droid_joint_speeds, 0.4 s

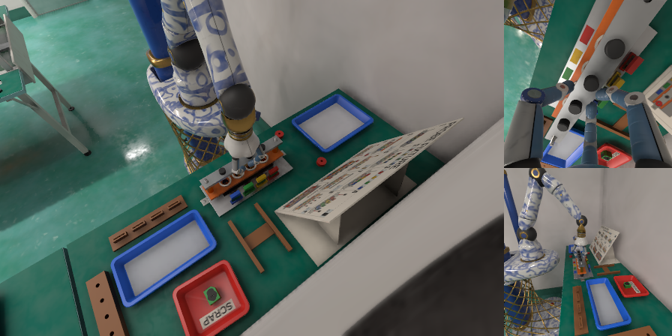R joints 1 18 -6 125 3 41 -9, 402 -34 102, -7 1 -100, 100 0 -7, 31, tips 0 -32 147, 13 14 143, -13 14 142. Torso joints 519. Base. Camera 746 -204 678, -46 26 -85, 57 82 -5

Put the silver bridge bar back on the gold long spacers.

[-0.01, -0.10, -0.01, -0.03, -0.02, 0.14, 0.02, 0.74, 0.000, -0.012, -0.001, 0.010, 0.005, 0.001, -0.012, 0.006, 0.001, 0.000, 0.000, 0.000, 0.000]
